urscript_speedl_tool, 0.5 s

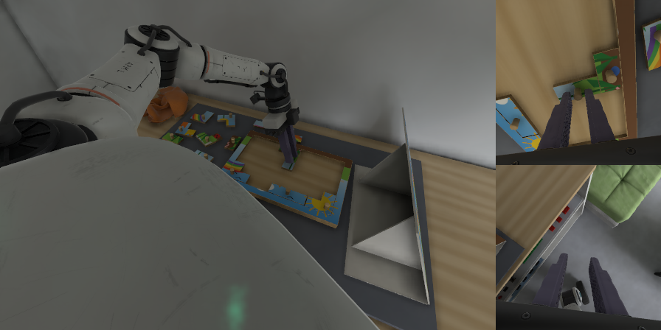R 393 264 -135, 25 97 3, 10 0 -100, 34. L 138 520 523, 30 93 -20, 54 1 84, 21. Base. Head 55 47. Camera 569, 0 73 68, 100 0 0

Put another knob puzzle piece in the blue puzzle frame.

speedl(in_tool([0.000, 0.000, 0.000, 0.00, 0.00, 0.00]), a=5) # right
rq_move(187) # right
speedl(in_tool([0.089, 0.009, -0.091, 0.10, 0.24, 0.36]), a=5) # left
rq_move(187) # left
set_base([0.000, 0.000, 0.000])
set_head([0.00, 0.00])
